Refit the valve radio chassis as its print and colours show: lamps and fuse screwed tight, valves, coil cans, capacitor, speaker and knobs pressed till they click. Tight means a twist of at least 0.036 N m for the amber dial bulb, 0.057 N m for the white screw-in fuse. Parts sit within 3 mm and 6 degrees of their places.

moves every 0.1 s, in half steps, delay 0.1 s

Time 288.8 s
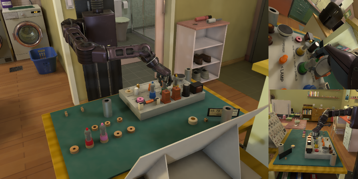C530 R533635498503600499595496470017t509525603i520555605m507555604r492536547l481535543e443589492

Rt509538480i498478492m498482492
R502526501t511540477i498476490m499481491
R502516501t511540476
R502502501t511539477
R502496501m502481491
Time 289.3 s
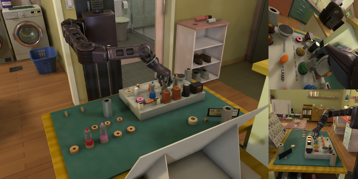C530 R533635498502600499595497470016t506526603i518556605m502554604r492536547l481535543e443589492

R501492498t512541475i498475489
hold
R502492501t511540477i497476490
Rt509538479i493478491m502485492
Rt508535481i491481492m502487493
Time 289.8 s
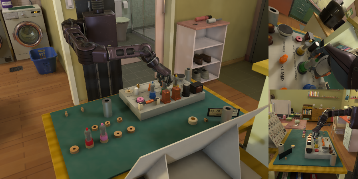C530 R532634498501600500595499470013t509526603i527553605m502552604r492536547l481535543e443588491

R503494505t505526489i492486495m502490495
R502498501t503509497i501493498m502496498
R502500501t502499500i505499499m501500500
R503500503t501497500i504501499m500502500
R502496504t500496500i503504499m499505500
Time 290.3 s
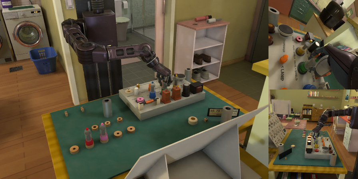C530 R532634498502600500595498470017t509524604i527555605m502553604r492536547l481535543e443589491

R500472503t502487500i499514500m500516500r500498503l500499503
R494444495t504486501i496512501m502517501r500499503
R477430478t504490501i495508501m503510501r500498506l501498505
R457430457t502497501i495502501m503501501r500500504l501500503
R437452438t501501500i496500500l500500503e436472474
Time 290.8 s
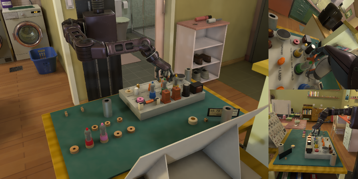C530 R530624495502600500595498470045t512510604i524567605m504569605r492535551l482533547e439582489

R424476425t500502500m501498500r500500502l500500501e423486473
R419492418i498499500l500500501e415496477
R418498417t500501500i499500500l500500501
R419498418500500503500r500500501
R421500420r500500501
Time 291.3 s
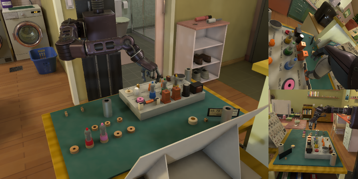C530 R510619475502600500595498470042t512512605i520567606m505567605r492534554l482533549e418581483

R421500420r500499501l501499501
R419502418r500499501
R419500418
R418498417
R419498418e462496502
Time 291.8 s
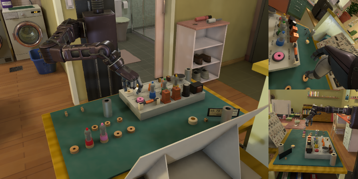C530 R489619453501600500595499470042t512512604i520567605m505567605r492534555l482533550e403583483

R421500420
R422502418499500502500
R423510421
R435530434
R449552448
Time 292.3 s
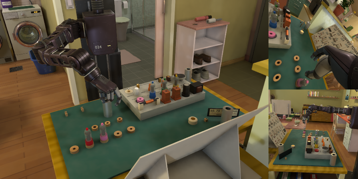C530 R468620432501600500595499470042t512512604i520567605m505567605r492534555l482533550e399584484

R471560469
R487554487499500502500
R498532499
hold
R502500504
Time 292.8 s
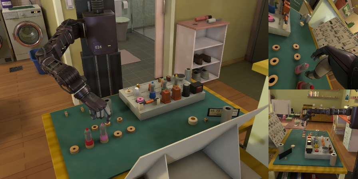C530 R462632426500600500596500470042t512512604i520567605m505567605r492534555l482533550e401589484

hold
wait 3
R503498503
R505496504
hold
hold
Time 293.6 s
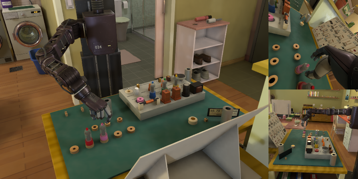C530 R463632426500600500595500470042t512512604i520567605m505567605r492534555l482533550e401589484

hold
R502516501t500504500i500498500m500498500
R504532501t501516497i499492499m500492498r500500498l500501499
R504542501t501507499i499496499m500497499r499500500l500501500
R502542501t501518496i499490498m500490498r500501498l500500498
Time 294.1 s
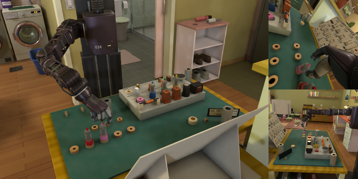C530 R463636426500600500596500470030t513520604i520563605m505562604r492534555l482533549e402592484

R502538501t500493501i500502500m500502501r500500501l500500501
R502532501i501503501
R500524503t499488502i501505501m500505501l500500501
R502508501t499494501
Rt500498500
